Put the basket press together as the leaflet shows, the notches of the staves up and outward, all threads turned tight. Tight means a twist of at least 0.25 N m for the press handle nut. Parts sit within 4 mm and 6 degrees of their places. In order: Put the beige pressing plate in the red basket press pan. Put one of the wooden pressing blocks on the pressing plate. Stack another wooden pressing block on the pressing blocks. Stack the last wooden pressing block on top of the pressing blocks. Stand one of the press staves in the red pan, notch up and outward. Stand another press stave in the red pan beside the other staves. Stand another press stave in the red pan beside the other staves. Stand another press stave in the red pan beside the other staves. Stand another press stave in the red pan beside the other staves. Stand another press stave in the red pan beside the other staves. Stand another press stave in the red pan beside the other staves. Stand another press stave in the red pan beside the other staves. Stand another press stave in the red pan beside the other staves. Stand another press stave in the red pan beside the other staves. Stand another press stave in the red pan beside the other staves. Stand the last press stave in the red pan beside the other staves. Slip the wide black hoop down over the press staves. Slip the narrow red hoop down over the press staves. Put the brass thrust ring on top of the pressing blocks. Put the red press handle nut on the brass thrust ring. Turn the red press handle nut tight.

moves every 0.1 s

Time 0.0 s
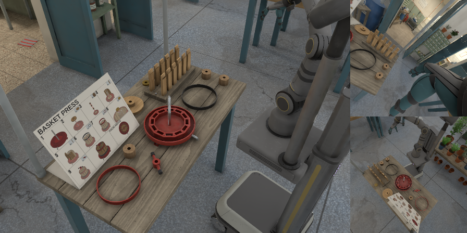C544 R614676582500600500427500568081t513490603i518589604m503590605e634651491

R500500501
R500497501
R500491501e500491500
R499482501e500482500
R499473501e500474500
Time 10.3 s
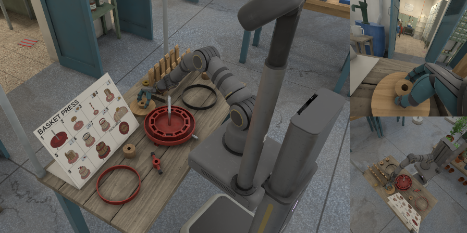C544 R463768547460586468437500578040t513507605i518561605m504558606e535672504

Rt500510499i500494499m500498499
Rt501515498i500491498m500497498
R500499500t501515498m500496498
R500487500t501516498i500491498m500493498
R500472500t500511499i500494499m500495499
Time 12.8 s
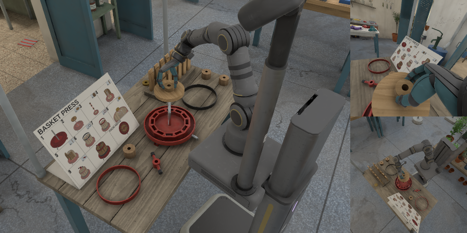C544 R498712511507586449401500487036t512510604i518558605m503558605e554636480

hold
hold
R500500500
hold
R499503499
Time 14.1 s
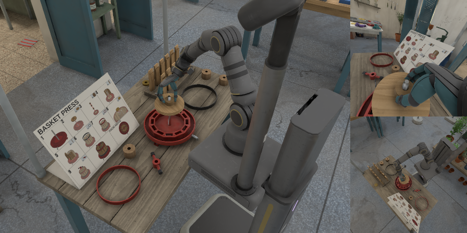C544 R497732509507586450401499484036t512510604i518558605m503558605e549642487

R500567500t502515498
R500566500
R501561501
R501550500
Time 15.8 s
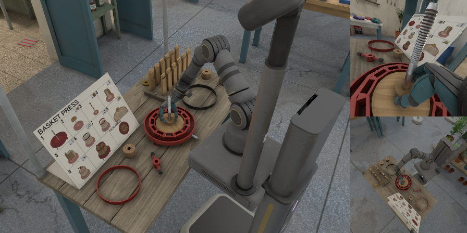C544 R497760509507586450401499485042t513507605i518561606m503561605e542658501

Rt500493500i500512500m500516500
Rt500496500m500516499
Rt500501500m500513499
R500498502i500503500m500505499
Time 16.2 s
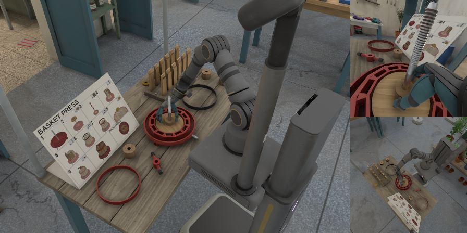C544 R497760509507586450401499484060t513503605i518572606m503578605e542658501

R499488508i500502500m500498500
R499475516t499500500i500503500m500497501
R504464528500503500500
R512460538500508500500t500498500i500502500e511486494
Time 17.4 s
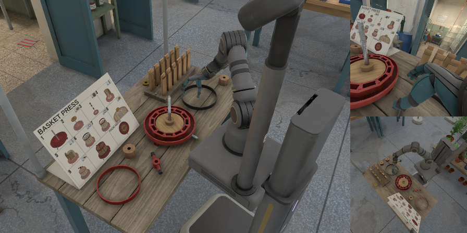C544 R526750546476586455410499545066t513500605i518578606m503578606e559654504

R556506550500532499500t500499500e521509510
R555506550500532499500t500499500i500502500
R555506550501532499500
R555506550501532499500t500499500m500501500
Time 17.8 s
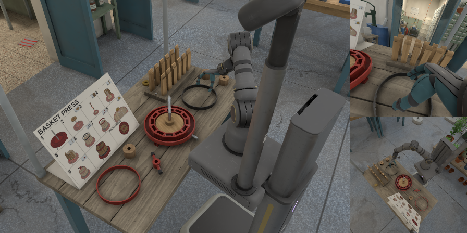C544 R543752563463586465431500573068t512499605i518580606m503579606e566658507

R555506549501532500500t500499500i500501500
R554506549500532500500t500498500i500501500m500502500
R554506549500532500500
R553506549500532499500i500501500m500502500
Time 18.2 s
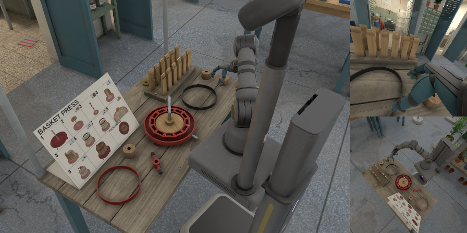C544 R560754579453586480461500592072t512497605i518581606m503581606e573662510

R553505549500532499500t500499500
R552505547501532499500i500501500
R545505541501528500500
R535504533501522500500
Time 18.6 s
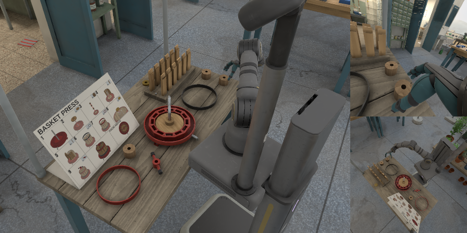C544 R576756594450586496493500600074t512496605i518582606m503582606e577668513

R521503521500514500500
hold
R502500504
hold
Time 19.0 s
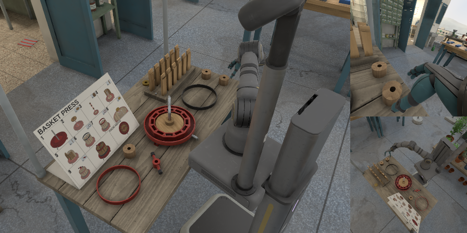C544 R580756598450586501502500600074t512496605i518582606m503582606e579671514

hold
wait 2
R494509500t500501500i500499500m500499500e495505502
R489518500t500504501
R484527500t500502500
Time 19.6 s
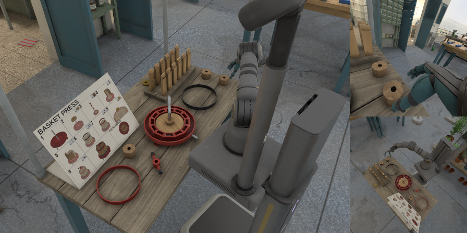C544 R579758598450586501502500600072t512497605i518581606m503582606e578673514

R483529500t500503500i500499500
R484527500t500506501i500496501m500498500
R486524500t500499500i500501500m500500499
R490517499t500504500i500498500m500498500
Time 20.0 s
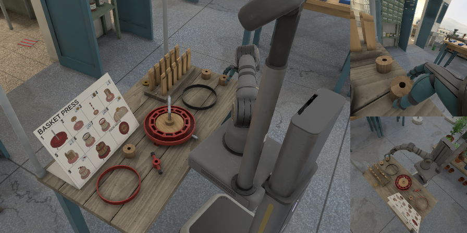C544 R574767598450586501502500600066t513502605i518579606m503580605e577678516

Rt500498499i500501499
Rt500499500
R499500500t500505500i500496500m500496500
Rt500499500i500499500m500500499
Rm500501500
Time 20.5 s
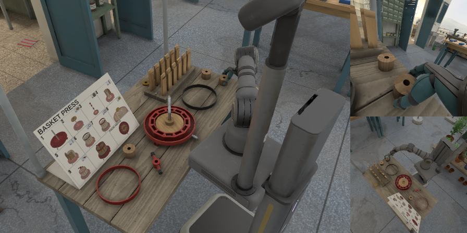C544 R573769598450586501502500600062t513503605i518578606m503578605e577679516

Rt500501499i500496500m500496500
Ri500496500
Ri500496500
Rt500505500i500496500m500495500
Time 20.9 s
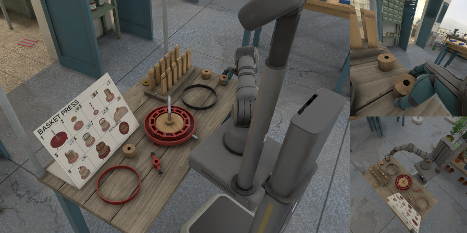C544 R573769598450586501502500600057t513504604i518574606m503574605e577679516

Rt500506500i500496500m500495500
Ri500496500m500495500
Rt500505500i500496500m500495500
Rt500499500i500495500m501500500
Rm500501500
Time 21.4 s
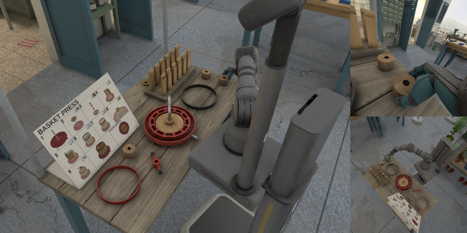C544 R573769598450586501502500600049t513507604i518568606m504570605e577679516

Rt500503500i500499500m500499500
Rt500509500i500498500m500497500
Rt501514499i500495499m500495499
R499492500i500494499
R499480498500499499500i500493499m500495499
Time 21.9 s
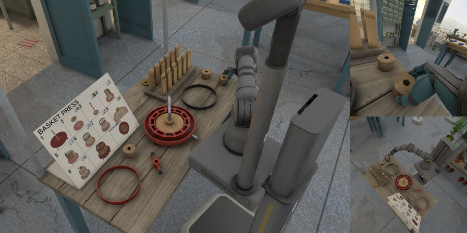C544 R572768598450586501502500600046t513510604i518568605m503569605e577679516

R494469489500494499500
R486464474500487500500
R477465459500479500500
R472467450500475500500
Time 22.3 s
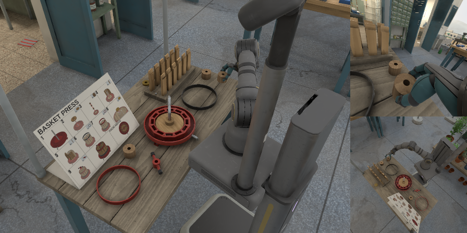C544 R568758590451587494488500599046t513510604i518568605m503569605e575669513

R469470445500473500500
R469471444500472500500
R468472444499471500500
R467471444499471501500e487470479
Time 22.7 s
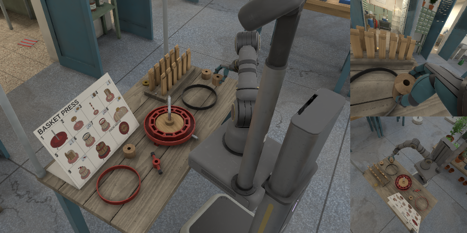C544 R559749572455587480459500591046t513510604i518568605m503569605e573656507

R465471445499471501500
R464471446499471501500
R462471447499471500500
R460471449499471500500
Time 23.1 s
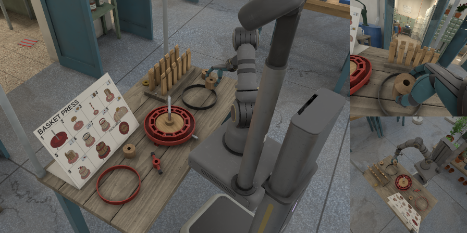C544 R548740554463587467433500574046t513510604i518568605m503569605e568647499

R457471451499471500500
R456471452499471500500
R454471454499471500500
R452471455500471500500
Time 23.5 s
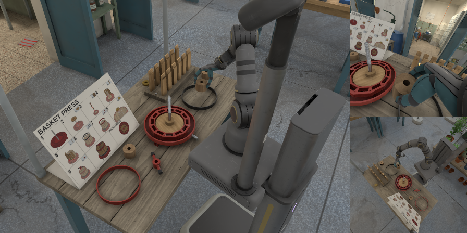C544 R534731539475587457414500550046t513510604i518568605m503569605e565640491

R450471457500471500500
R448472458500472500500
R448472459499472500500
R447472460499472500500
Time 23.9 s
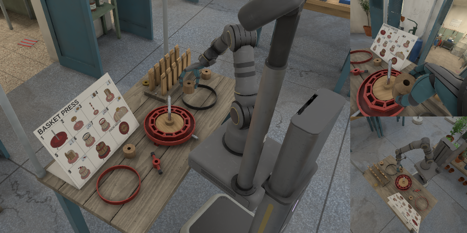C544 R519722525490587452402500521046t513510604i518568605m503569605e561636484

R447471461499472500500
R447471461500473500500
R453478465500476500500
R463489472499481500500
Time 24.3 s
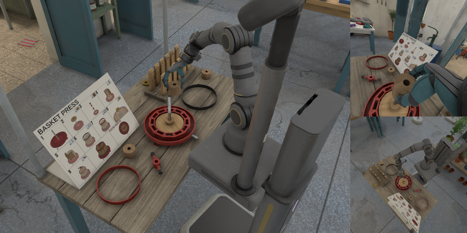C544 R503714513504587451400501492046t513510604i518568605m503569605e556635480

R476498482499487501500
R487502491
hold
hold
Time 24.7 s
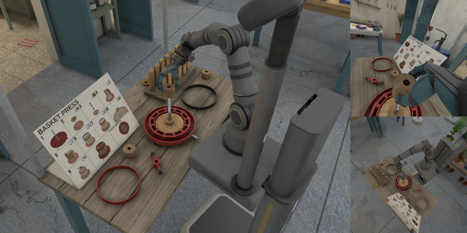C544 R499714509508587451401500484046t513510604i518568605m503569605e554636481

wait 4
R501499501
hold
hold
R501506501502500500500
R501512502504500501500
R501517501
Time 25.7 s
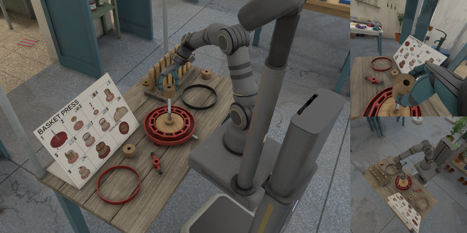C544 R499715510508587452401500484046t513510604i518568605m503569605e554636481

R501519501
R500523501t500511499i498492499m501495499
R500530501
R500540501
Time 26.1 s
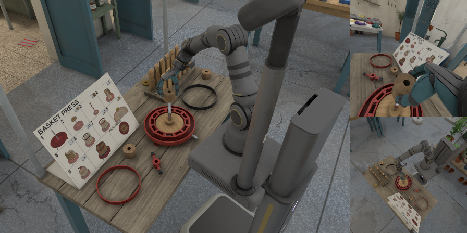C544 R499722510507588454401499484046t513510604i517568605m504569605e553638483

R501549501
R501556501
R501557501
R501552501e486524522
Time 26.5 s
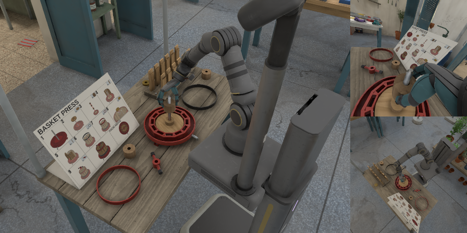C544 R499736510507588453401499484046t513510604i517568605m504569605e549644491

R501544501
R501533501
R501524501
R501514501
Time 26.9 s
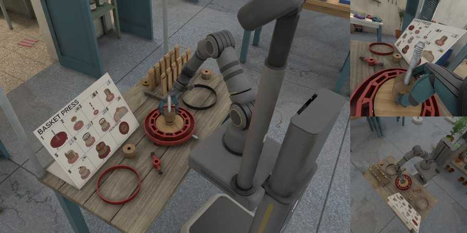C544 R499751510507588453401499484046t513510604i517568605m504569605e545651496

hold
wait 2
Rt499508499i500494500m500497500
Rt500503500i500498500m500499500
Rt500499500i500501500m500501500
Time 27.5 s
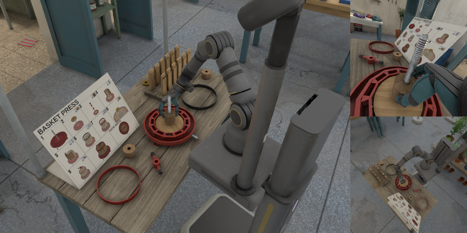C544 R499753510507588454401499484046t513510604i518569605m503569605e545652497

Rt500498500m500501500
Rt500498500i500501500m500502500
Rt500497500i500502500m500502500
Rt500494500i500506500m500506500
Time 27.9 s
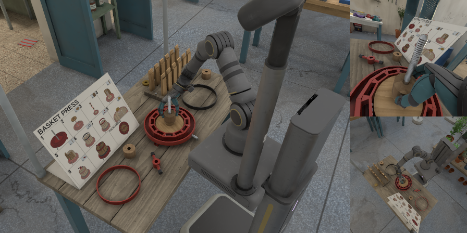C544 R499753510507588454401499484051t513508604i518571605m503571605e545652497

Rt500493500i500508500m500507500
Ri500506500
hold
R500498501t500498500i500501500m500502500
